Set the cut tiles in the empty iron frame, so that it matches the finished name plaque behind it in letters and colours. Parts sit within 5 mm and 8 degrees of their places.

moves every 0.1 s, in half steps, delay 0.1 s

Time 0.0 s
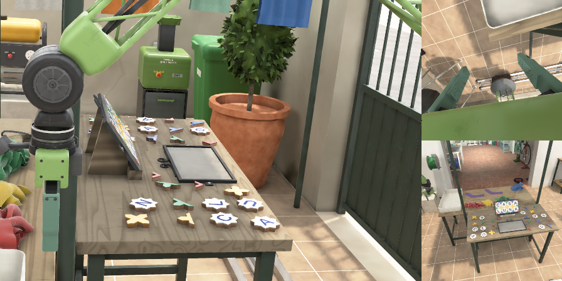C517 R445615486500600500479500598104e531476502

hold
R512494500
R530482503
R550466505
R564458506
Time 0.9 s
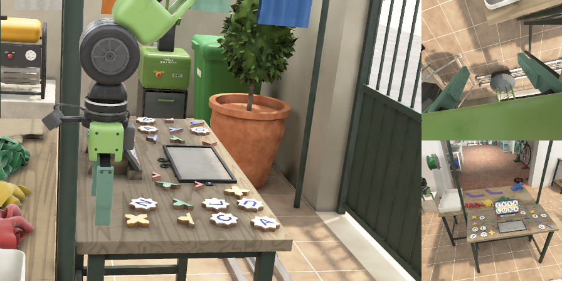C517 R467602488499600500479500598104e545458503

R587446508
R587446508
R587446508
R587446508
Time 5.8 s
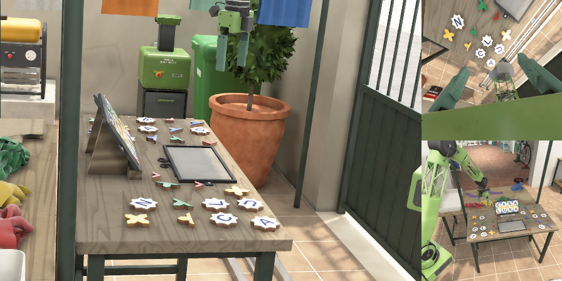C517 R520577675500600500552500586104e585426636

R500534500e500534500
R500542500e500540500
R500548500e498544501
R500552500e495546503
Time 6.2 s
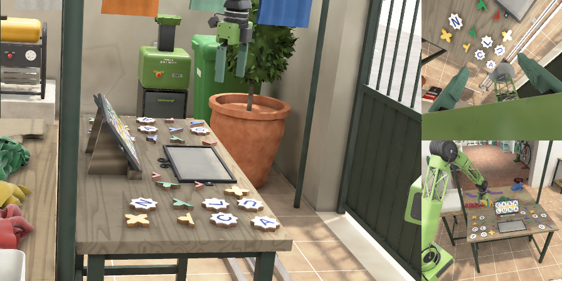C517 R520585675500600500552500586104e585434636

R500546500e498544501
R500544500e498542501
R500538500e500540500
R498540499e500540500
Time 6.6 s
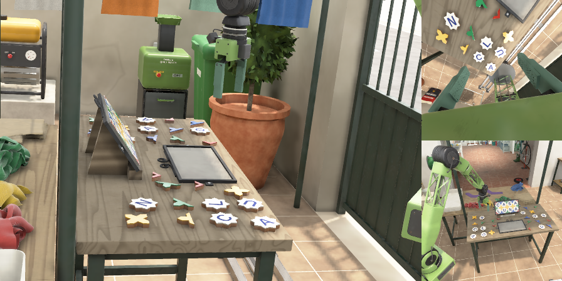C517 R520596675500600500552500586104e584443636

R500538500e500540500
R500540500e500540500
R500540500e500540500
R500538500e502540501
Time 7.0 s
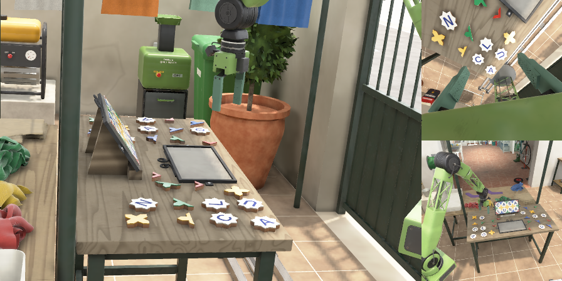C517 R520605675500600500552500586104e584452636

R500540500e500540500
R500540500e500540500
R500540500e500540500
R500538500e502540501
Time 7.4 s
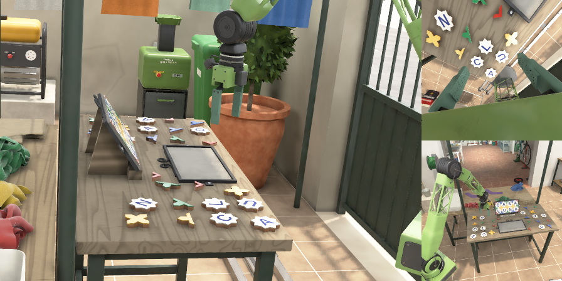C517 R519614675500600500552500586104e584463636

R500538500e500540500
R500540500e500540500
R500540500e500540500
R500542500e500540500
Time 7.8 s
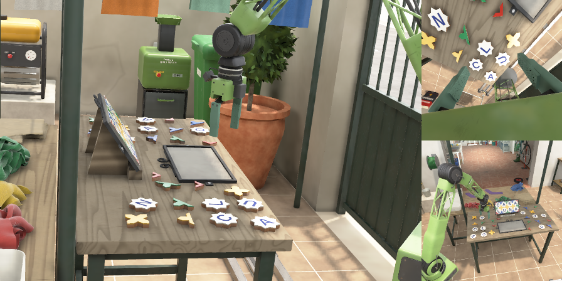C517 R520623675500600500552500586104e584472636

R500540500e500540500
R500538500e500540500
R500538500e502538501
R500538500e500540500
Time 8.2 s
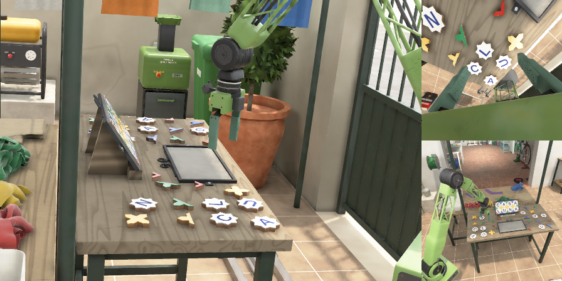C517 R520631675500600500552500586104e584479636

R500536500e502538499
R500528500e507536496
R500518500e505524495
R500508500e502510499
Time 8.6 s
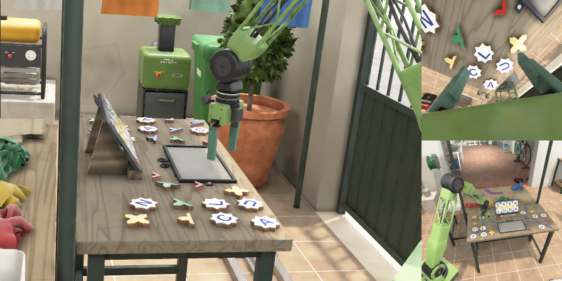C517 R519638675500600500552500586104e585488635

hold
hold
E504501
E524505
E555510
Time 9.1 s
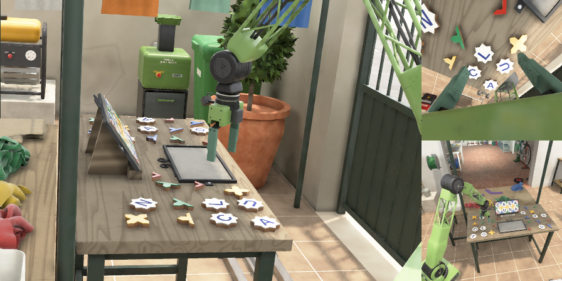C517 R519638675500600500552500586104e585488636

E585516
E601519
E597519
E572514
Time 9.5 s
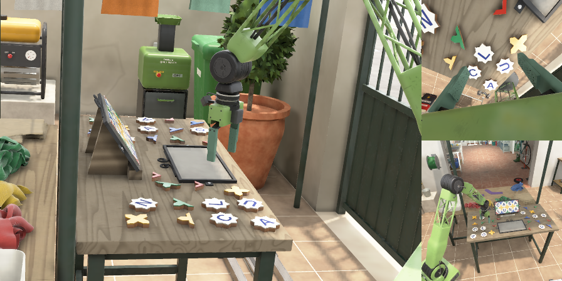C517 R519638675500600500552500586104e585488636

hold
hold
hold
hold
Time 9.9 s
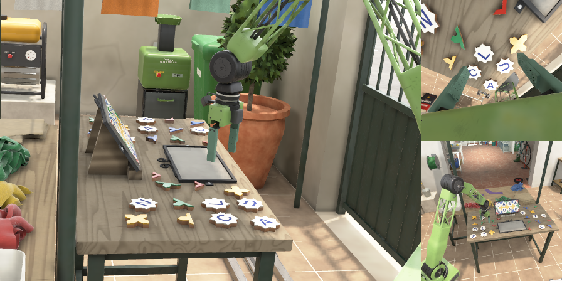C517 R519638675500600500552500586104e585488636

hold
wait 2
R484510488500500500460
R464518473500500500460
R446528460500500500460
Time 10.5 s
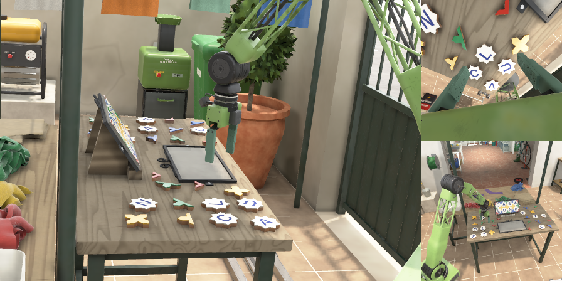C517 R517640673500600500552500586099e584489635

R438532454500500500460
R427538447500500500460
R422540442500500500466
R419540439
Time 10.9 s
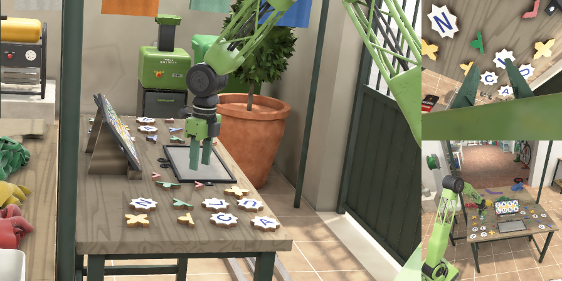C517 R503647662501600500552500586044e572495632

R422542439
R420542440499502501500
R420542440
R420542440
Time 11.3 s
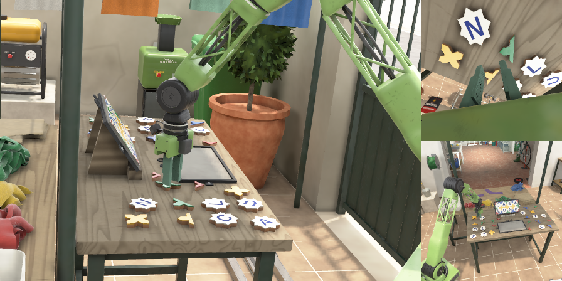C517 R485656649501600500552500585031e558504626

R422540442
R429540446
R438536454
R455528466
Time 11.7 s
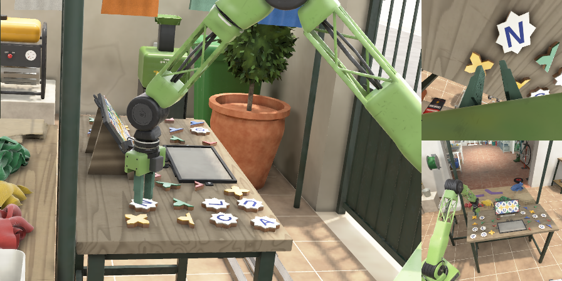C517 R469665637501600500552500585032e544514619

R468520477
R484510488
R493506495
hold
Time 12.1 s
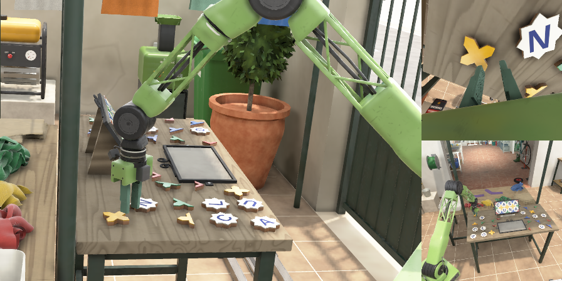C517 R463669632501600500552500585032e538520616

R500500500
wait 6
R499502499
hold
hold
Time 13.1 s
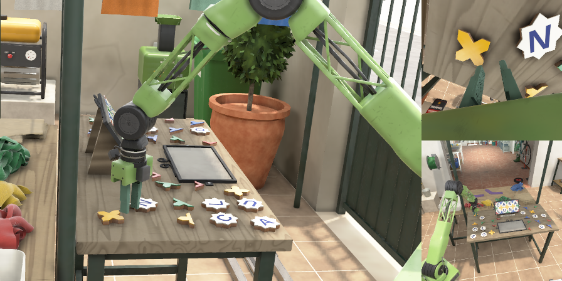C517 R462669632500600499552500585031e538520616

hold
R482496501500496500500
R460494501500490500500
R442496502500484500500
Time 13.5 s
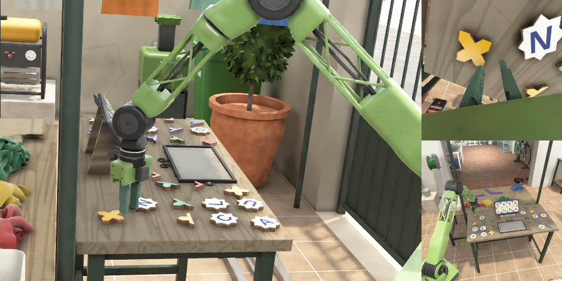C517 R461669632500600500551500586031e537521616

R432500503501482501500
R442504502501484501500
R460506501500488500500
R479504501500492500500
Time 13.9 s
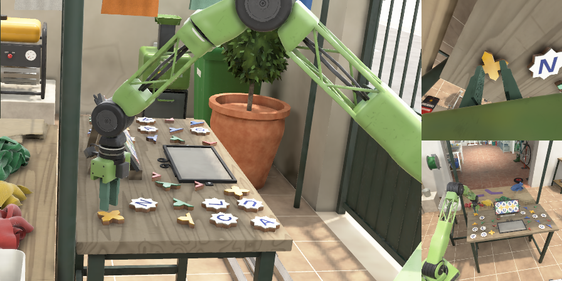C517 R448669633500600500541500591032e532527615

hold
hold
R500500500
hold
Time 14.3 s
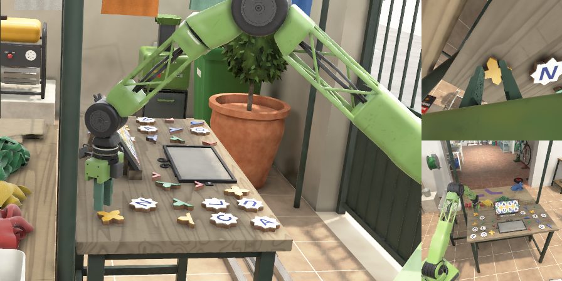C517 R445669633500600500537500593031e530529615

hold
hold
R500518500
R500534500
R499538501
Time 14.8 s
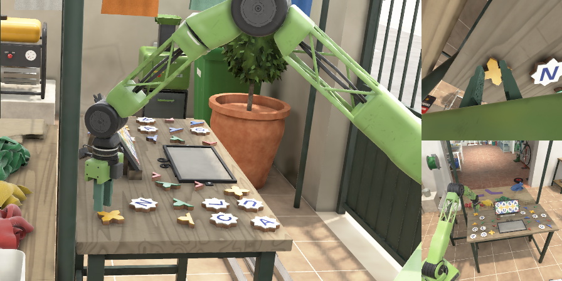C517 R445670633500600500537500593031e530530615

R500526500500500500478
R500514500
R500506500
hold
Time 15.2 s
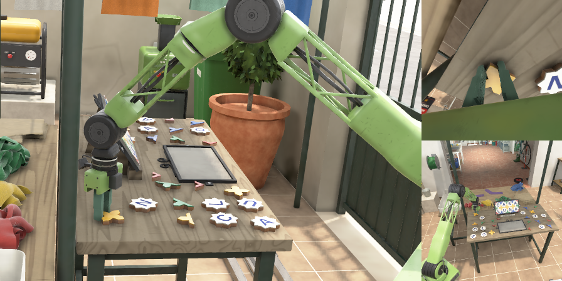C517 R445676633500600500537500593022e527534616

hold
hold
hold
R500484500
R501466501
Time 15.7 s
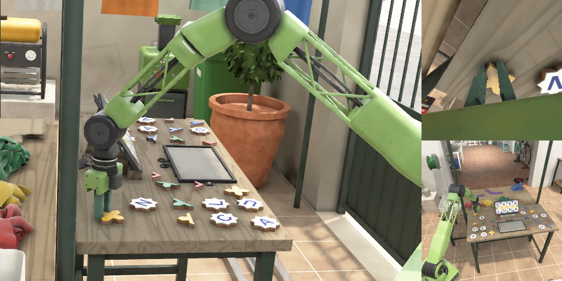C517 R445676633500600500537500593021e527534616

R505454509500498500500
R512456519500496500500
R521456538500492500500
R533456557500488500500
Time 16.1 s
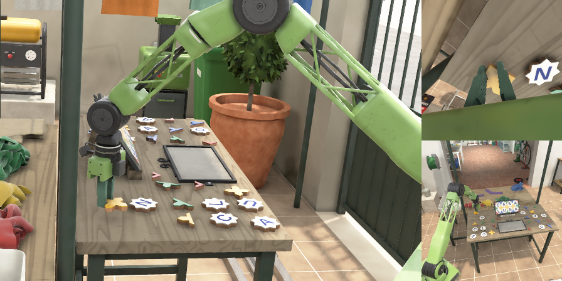C517 R447667636500600500535500594021e531528616

R542470575500486500500
R549488586500486500500
R552496588500486500500
R552498588501486499500
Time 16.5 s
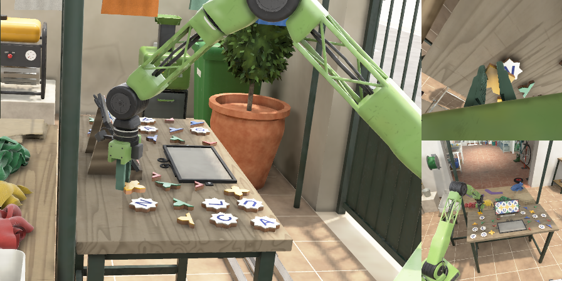C517 R457662653499600500525500597021e539522625

R553500590501486499500
R551500591500486500500
R550498590500486500500
R552500588501484499500
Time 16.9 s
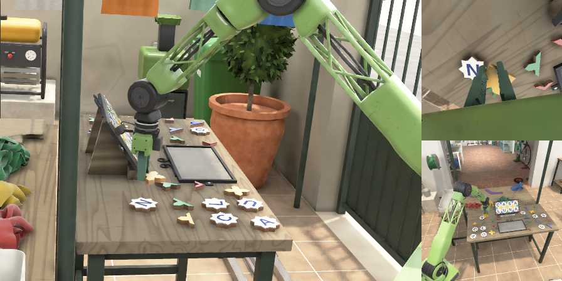C517 R468662673499600500514500599021e545520637

R552500588501484499500
R553500590500486500500
R553500590500486500500
R552500588500486500500
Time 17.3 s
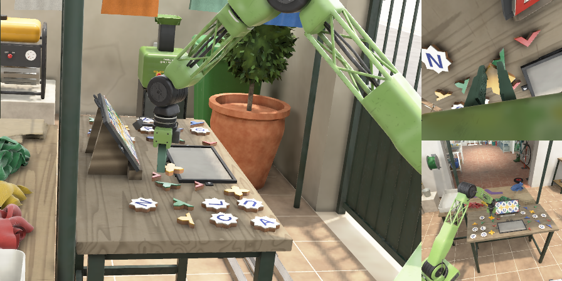C517 R481662695499600500501500600021e554519652

R550500590501486499500
R550500590501486499500
R552500588500486500500
R552498588500486500500
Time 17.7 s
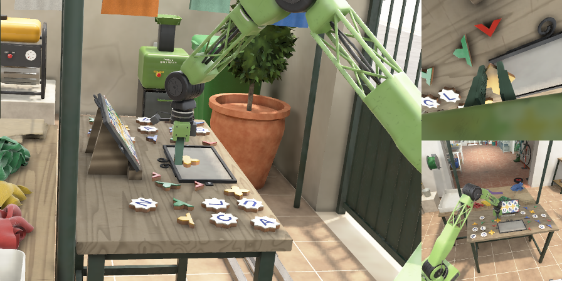C517 R492662714500600500490500600021e561520664

R548498581500486500500
R541500571501488499500
R530502554501490499500
R521500535500492500500
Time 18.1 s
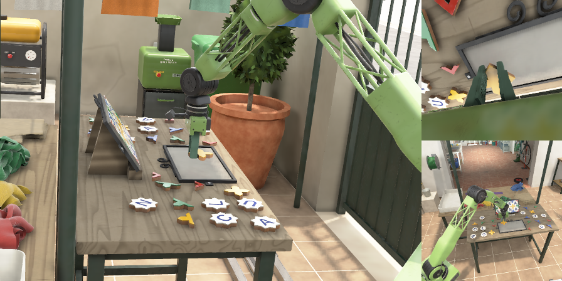C517 R501662729500600500482500598021e565521672

R512500519
R505500509
hold
hold
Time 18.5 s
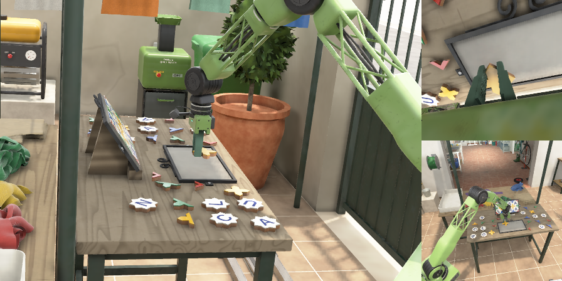C517 R503662733500600500479500598021e567522675

hold
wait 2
R500524500
R499546499
R497556500
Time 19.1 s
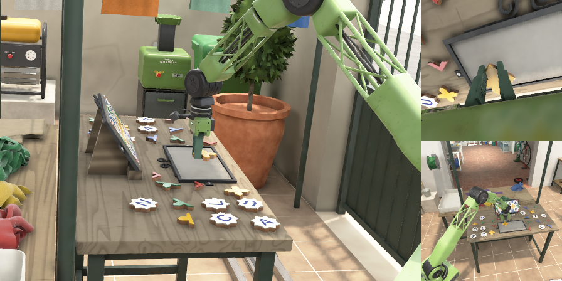C517 R503665733500600500479500598021e567523676

R500548500
R500536500
R500522500
R500506500
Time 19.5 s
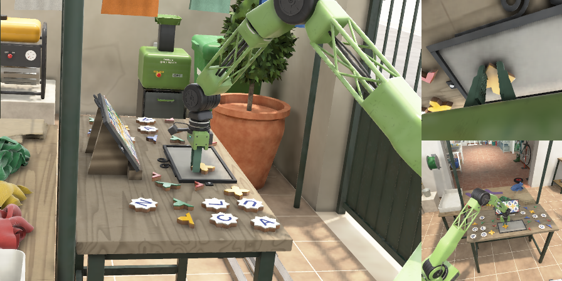C517 R503675733500600500479500598021e563528679

hold
hold
R500500500500500500510
R500500500500500500509
hold
